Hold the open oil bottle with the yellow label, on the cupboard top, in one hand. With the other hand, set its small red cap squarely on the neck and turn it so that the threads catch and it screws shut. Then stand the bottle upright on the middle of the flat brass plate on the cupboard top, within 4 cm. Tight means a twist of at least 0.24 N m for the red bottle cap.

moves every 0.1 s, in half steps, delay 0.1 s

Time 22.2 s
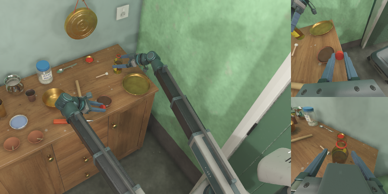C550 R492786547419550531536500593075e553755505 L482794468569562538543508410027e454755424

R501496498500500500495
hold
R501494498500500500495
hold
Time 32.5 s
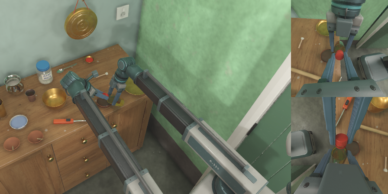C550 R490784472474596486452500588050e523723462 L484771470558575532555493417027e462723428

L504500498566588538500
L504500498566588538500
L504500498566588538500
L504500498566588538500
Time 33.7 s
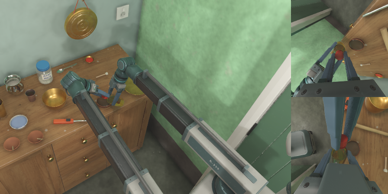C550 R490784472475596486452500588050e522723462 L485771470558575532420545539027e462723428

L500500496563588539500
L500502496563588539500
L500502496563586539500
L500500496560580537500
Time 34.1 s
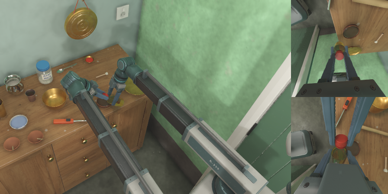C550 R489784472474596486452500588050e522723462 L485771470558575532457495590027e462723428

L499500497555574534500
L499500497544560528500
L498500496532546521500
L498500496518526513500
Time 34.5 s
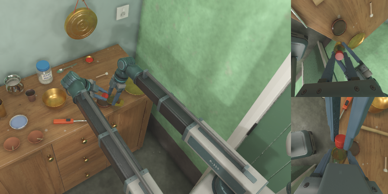C550 R489784472474596486453500588050e523723462 L485771470558575532506457590027e462723428

R501496498500498500505
hold
hold
hold
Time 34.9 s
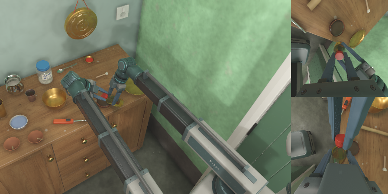C550 R489784472473596487453499588049e523723462 L485771470558576531513454588027e462723429

hold
hold
hold
L501498498503504502517
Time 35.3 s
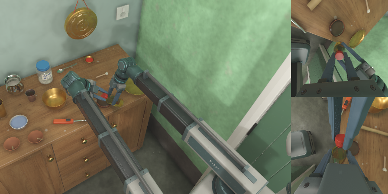C550 R489784472473596487453499588049e523723462 L484771470558576531513454588027e462723429

hold
hold
hold
hold
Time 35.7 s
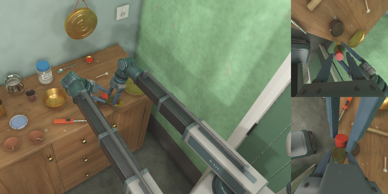C550 R490784472474596486452500588049e523723462 L484771470557576531514453587044e462723429

L501496498500500500500
L500494496501500498500
L496488495503500495500
R503494499500502500500 L491482492503498490500
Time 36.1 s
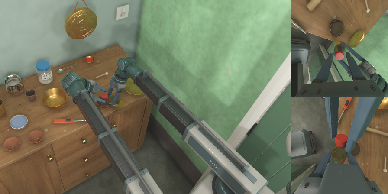C550 R490784472474596486452500588049e523723463 L484771470558575531514453587044e462723428

R504494500499506502500 L485478489504498489500
R509490505498510508500 L484476488505498487500
R513488510496516511500 L482474487506498485500
R516484516494522515500 L484474488505498487500
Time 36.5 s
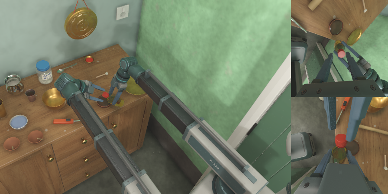C550 R491783474470594486457499590049e525723463 L481767468563569535509449586044e457723426

R519480523495526518500 L484476491504498489500
R523476529494528519500 L488478493503498490500
R524474535495528520500 L492482493502500492500
R523474541497528521500 L496488495
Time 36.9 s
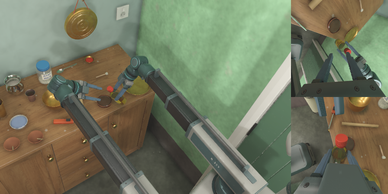C550 R495779479455589488475500597049e536723465 L478763466568563537504446584044e451723423

R525472544497528521500 L498492496501500498500
R528470548497528521500
R530470552500528521500
R533468556501528522500
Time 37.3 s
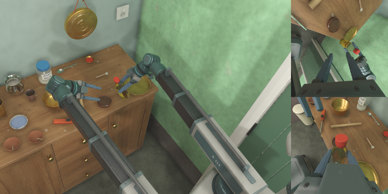C550 R500774489441580497495500600049e549723469 L477762466569562538503446584044e450723422

R537466560501530522500
R539464564502530520500
R543464566504528521500
R548462569507528520500
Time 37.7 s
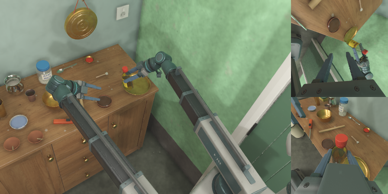C550 R508768503430570512516500599049e561723472 L477762466569562538503446584044e450723422

R554460570507528520500
R554462568507528520500 L501496498
R550464561506524517500
R541472549506520513500
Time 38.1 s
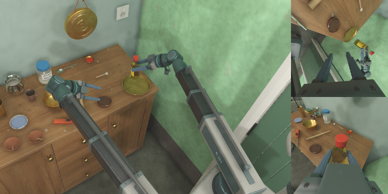C550 R518761518425559529536500593049e573723476 L477762466569562537503446584044e450723422

R530480531505514507500
R516486516502506504500
R507490504501502503500
hold
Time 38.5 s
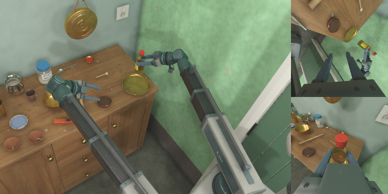C550 R524758524424554537543499590049e579723477 L477762466569562537503446584044e450723422

hold
R499496497
hold
hold
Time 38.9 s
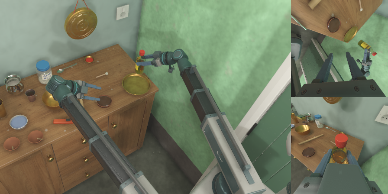C550 R524758524424554537543500590049e579723477 L477763466569562537503446584044e450723422

R499496497
hold
hold
hold
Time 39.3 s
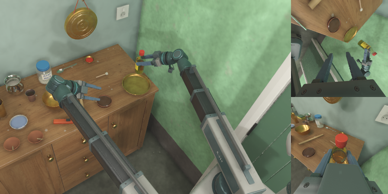C550 R523758524424554537543500590049e579723477 L477763466569562537503446584044e450723422

R501498498 L501498498
R501506498e500512500 L501508498e500512500
R501522498e500526500 L501522498e500526500
R499538497e497538501 L499538497e500538500
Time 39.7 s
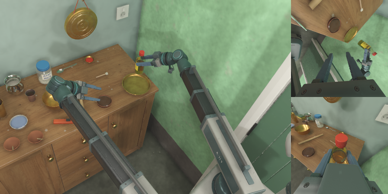C550 R524759524424554537543500590049e579724478 L477764466569562537503446584044e450724422

R499550497e497546501 L499550497e502546501
R502554497e495546501 L501556498e505546503
R502550497e497546501 L501552498e503546502
R501548498e497544501 L501548498e502544501
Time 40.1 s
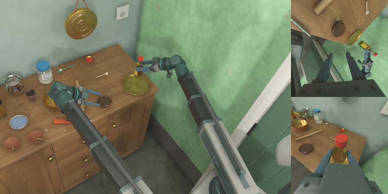C550 R524770524425555536543499590049e578733478 L477775466568563537504447584044e450733422

R499546497e499546502 L499546497e500546500
R501546498e500546500 L501546498e500546500
R501546498e500546500 L501546498e500546500
R501540498e500544500 L501542498e498544499
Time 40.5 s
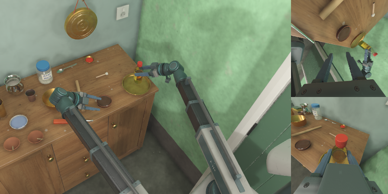C550 R523780524425555536543500590049e578744478 L477785466568563537504446584044e450744422

R501530498e504542498 L499530497e495542497
R502514497e501524498 L500514496e497524498
hold
R499496497
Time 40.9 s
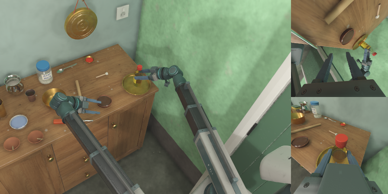C550 R524786524424553537544500590049e579752477 L478791466569562538503446584044e450752422

hold
hold
R501496498500500500531
hold
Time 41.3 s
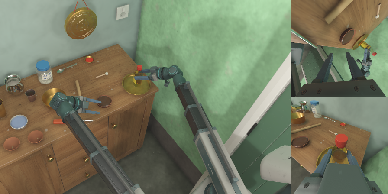C550 R524786524424554537543499590049e579751477 L478790466569562538503446584044e450751422

hold
hold
hold
hold
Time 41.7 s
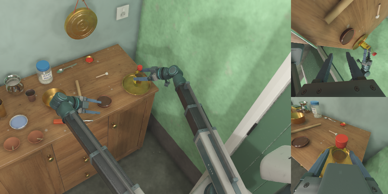C550 R524786524424554537543500590074e579751477 L477790466569562537503446584044e450751422

hold
R506496494
R516496488
R534496480
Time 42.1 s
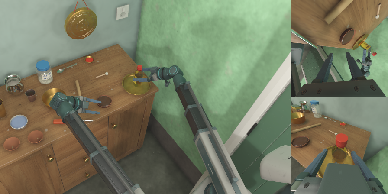C550 R524786524424554537543500590080e579751477 L477790466569562537503446584044e450751422

R553496473
R557496468
R553496473
R537496480
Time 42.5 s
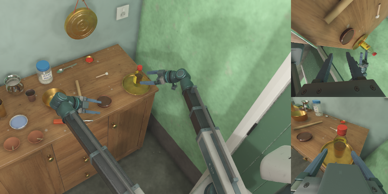C550 R535786519424554537543499590080e587751472 L478790466569562537503446584044e450751422

R524496486
R511496493
hold
hold
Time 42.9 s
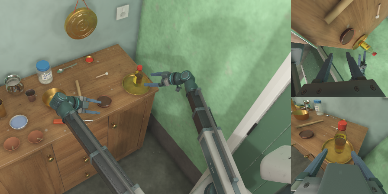C550 R539785517424554537543500590080e592751469 L477790466569562537503446584044e450751422

hold
hold
hold
R501496498
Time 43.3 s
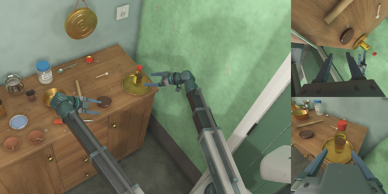C550 R539786517424554537543500590080e592751469 L478790466569562537503446584044e450751422

hold
hold
hold
hold
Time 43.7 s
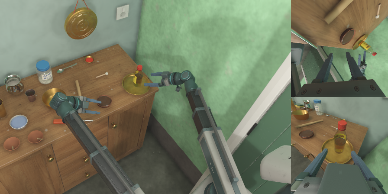C550 R539786517424554537543500590080e592751469 L478790466569562537503446584044e450751422

done
